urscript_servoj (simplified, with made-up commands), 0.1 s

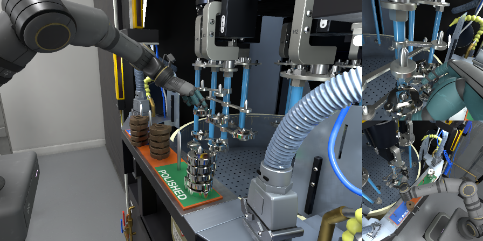R joints 28 48 67 90 81 -74 -29, 628 63 1003, 59 15 -79, 24 -97 0, 42, tips 13 2 105, 13 77 106, 5 36 62. Torso joints 524. Base. Camera 283 -549 1163, 41 86 -29, 90 -43 1
servoj([0.4956, 0.8337, 1.1738, 1.5782, 1.4207, -1.2921, -0.4995])
rq_move(122)
set_thumb([0.013, 0.002, 0.105])
set_index([0.013, 0.077, 0.106])
set_middle([0.005, 0.036, 0.062])
set_torso([0.524])
set_base([0.000, 0.000, 0.0000])

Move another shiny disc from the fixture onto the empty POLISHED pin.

servoj([0.4228, 0.9014, 1.1208, 1.4882, 1.3788, -1.2773, -0.5093])
rq_move(121)
set_base([0.000, 0.000, 0.0001])
